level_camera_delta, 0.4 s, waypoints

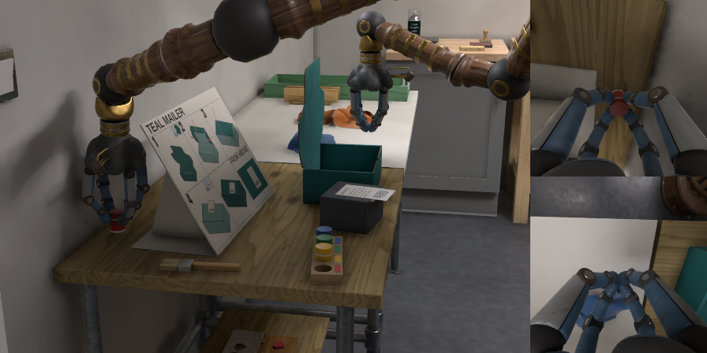R 289 505 2130, 0 100 0, -83 0 -56, 6, tips 0 -14 178, 12 -1 178, 1 12 178, -11 -2 178. L -322 542 1519, -7 99 8, -79 -1 -61, 27, tips 0 24 178, 23 0 178, 0 -23 178, -24 0 178. Base. Camera 600, 0 29 96, 100 2 0

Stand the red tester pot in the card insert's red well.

R500500499500500500494t500502499i497500499m502497498r502500499 L497430374496458496486t500492495i486500493m500513493r514500493 B500500500
